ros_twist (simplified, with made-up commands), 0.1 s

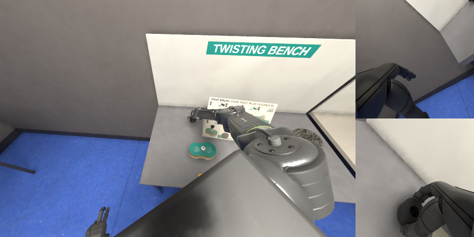R 553 -449 35, 0 0 -100, 85 -53 0, 45, tips 13 9 104, 20 67 106, 5 67 105, -8 35 48, -18 35 43. L 241 238 121, 42 4 -91, -88 27 -39, 81, tips 12 11 103, 19 -86 105, 5 -90 105, -9 -34 58, -19 -33 54. Base. Head -31 52. Camera 116 -39 791, 53 -32 -79, -52 -85 0

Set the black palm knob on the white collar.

right_twist: {linear: {x: 0.000, y: 0.002, z: 0.012}, angular: {x: 0.00, y: 0.00, z: 0.00}}
right_gripper: {position: 0.031}
right_thumb: {thumb_x: 0.000, thumb_y: 0.000, thumb_z: 0.000}
right_index: {index_x: 0.000, index_y: 0.000, index_z: 0.000}
right_middle: {middle_x: 0.000, middle_y: 0.000, middle_z: 0.000}
right_ring: {ring_x: 0.000, ring_y: 0.000, ring_z: 0.000}
right_little: {little_x: 0.000, little_y: 0.000, little_z: 0.000}
left_twist: {linear: {x: 0.000, y: 0.000, z: 0.000}, angular: {x: 0.00, y: 0.00, z: 0.00}}
left_gripper: {position: 0.081}
left_thumb: {thumb_x: 0.000, thumb_y: 0.000, thumb_z: 0.000}
left_index: {index_x: 0.000, index_y: 0.000, index_z: 0.000}
left_middle: {middle_x: 0.000, middle_y: 0.000, middle_z: 0.000}
left_ring: {ring_x: 0.010, ring_y: 0.001, ring_z: -0.013}
left_little: {little_x: 0.006, little_y: 0.009, little_z: -0.014}
cmd_vel: {linear: {x: 0.000, y: 0.000}, angular: {z: 0.00}}
head: {pan: 0.00, tilt: 0.00}
